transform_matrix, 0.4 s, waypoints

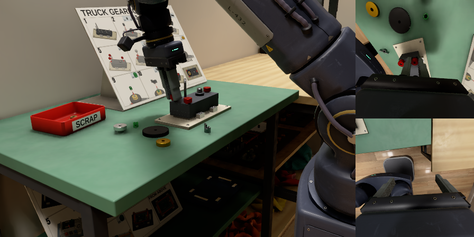R 266 -276 218, 0 0 -100, 0 -100 0, 110. L 489 85 65, -15 -14 -98, 94 -33 -10, 18. Camera -22 703 263, 60 -74 -31, -78 -62 -3
right matrix: 1.000 0.000 -0.002 0.266 0.000 -1.000 0.001 -0.276 -0.002 -0.001 -1.000 0.218; gripper: 0.110
left matrix: 0.311 0.938 -0.149 0.489 0.933 -0.332 -0.141 0.085 -0.182 -0.095 -0.979 0.065; gripper: 0.018

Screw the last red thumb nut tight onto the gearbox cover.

right matrix: 1.000 0.000 -0.001 0.266 0.000 -1.000 0.000 -0.276 -0.001 0.000 -1.000 0.218
left matrix: 0.950 0.272 -0.150 0.489 0.252 -0.957 -0.142 0.085 -0.182 0.097 -0.978 0.065; gripper: 0.011
